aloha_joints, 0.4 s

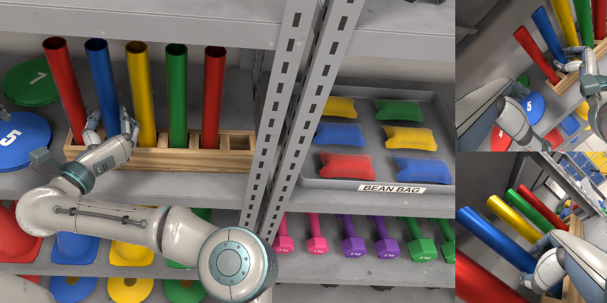R joints 112 -18 77 85 -17 123 -27, 522 258 144, 82 57 0, 57 -82 2, 32, tips 15 23 122, 21 70 123, 4 70 123, -13 69 120, -27 65 108. L joints 165 93 73 125 25 155 159, 342 364 193, 0 0 -100, -95 -32 0, 93, tips 15 10 122, 21 -103 119, 4 -105 123, -13 -106 119, -28 -102 98. Torso joints 711. Camera 108 -127 693, 61 20 -77, 40 -91 8
[2.883, 1.625, 1.280, 2.180, 0.444, 2.712, 2.773, 1.00, 0.015, 0.010, 0.122, 0.021, -0.103, 0.119, 0.004, -0.105, 0.123, -0.013, -0.106, 0.119, -0.028, -0.102, 0.098, 1.963, -0.309, 1.349, 1.490, -0.294, 2.144, -0.472, 0.34, 0.015, 0.023, 0.122, 0.021, 0.070, 0.123, 0.004, 0.070, 0.123, -0.013, 0.069, 0.120, -0.027, 0.065, 0.108, 0.711]

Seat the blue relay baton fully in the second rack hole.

[2.883, 1.625, 1.281, 2.181, 0.444, 2.714, 2.772, 1.00, 0.015, 0.010, 0.122, 0.021, -0.103, 0.119, 0.004, -0.105, 0.123, -0.013, -0.106, 0.119, -0.028, -0.102, 0.098, 1.961, -0.311, 1.349, 1.488, -0.292, 2.144, -0.473, 0.48, 0.014, 0.015, 0.122, 0.021, 0.080, 0.123, 0.004, 0.077, 0.123, -0.013, 0.076, 0.120, -0.027, 0.074, 0.107, 0.711]
